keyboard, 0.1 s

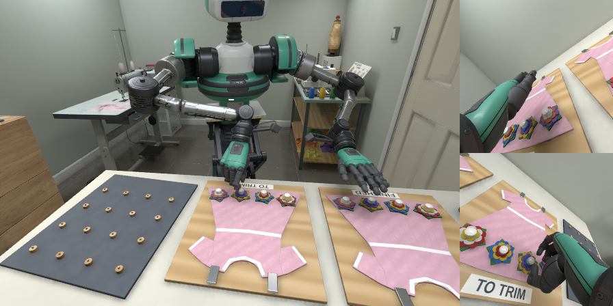R 18 417 591, 0 100 -2, -33 -2 -94, 11, tips 18 28 106, 18 66 108, 6 44 74, -10 40 66, -21 39 60. L 331 412 533, -3 87 -49, 1 49 87, 30, tips 55 -104 74, 27 -143 97, 4 -154 102, -18 -145 97, -39 -121 88. Base. Camera 1264, -1 45 89, 100 3 0

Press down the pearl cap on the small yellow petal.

R> f5 s2 L> x1
